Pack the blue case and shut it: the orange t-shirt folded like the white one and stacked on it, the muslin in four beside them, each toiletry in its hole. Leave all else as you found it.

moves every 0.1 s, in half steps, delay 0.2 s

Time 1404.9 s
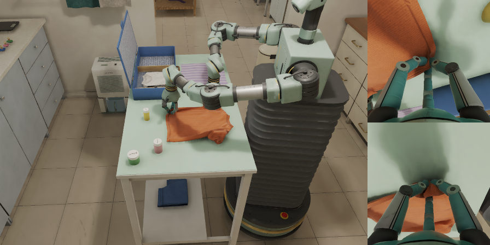C542 R536750566500600496578498438005t500493648i509507648m489507648e548675635 L480750554495600507402496481004t500508648i510494647m493493648e530684497

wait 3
R503494499 L503494499
R503486499 L504488498
R504476498 L504480498
R502466497m514490492 L503472495
R503460495 L503468495i490506494
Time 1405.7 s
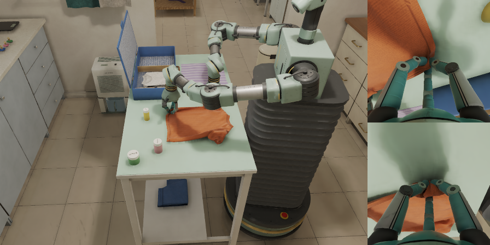C542 R536750566500600497578498438005t500493648i509507648m490508648e548674635 L480750554495600507402496481004t500508648i510494647m493493648e530684497

R503458495 L504468493
R502464497 L503472495
R502470497 L503476495
R501480498
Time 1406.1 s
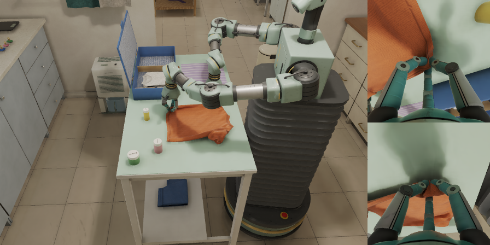C542 R536744566500600496578498438005t500493648i509507648m490508648e548670635 L480745554494600507402496481004t500507648i510494647m493493648e529682496

hold
L503494499
hold
hold
